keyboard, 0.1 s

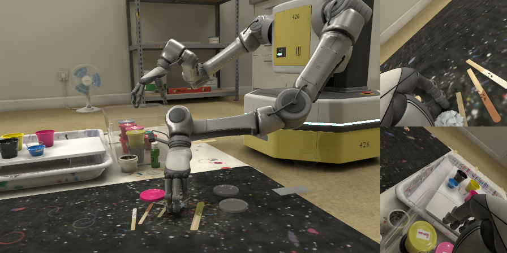R -158 156 1250, 0 100 0, -93 0 -36, 104, tips 9 -10 133, 25 112 135, 7 113 135, -11 113 131. L -52 367 790, 0 100 -4, 1 4 100, 56, tips 13 -15 134, 25 -87 135, 7 -87 135, -10 -43 71. Camera 390, -1 20 98, 100 3 0

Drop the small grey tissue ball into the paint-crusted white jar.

L> x3 thumb 1 -3 0 index 0 1 0 middle 0 2 0
